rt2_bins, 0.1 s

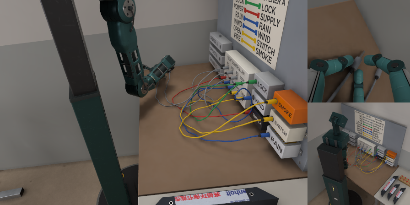R 310 367 21, 24 83 -49, 90 0 44, 23, tips 0 -20 152, 17 10 153, -17 10 152. Base. Camera -55 -872 605, 21 83 -52, 94 -31 -11

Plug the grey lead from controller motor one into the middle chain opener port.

0 128 128 127 128 128 128 220 128 130 129 125 127 128 130 127 128 128 128 128
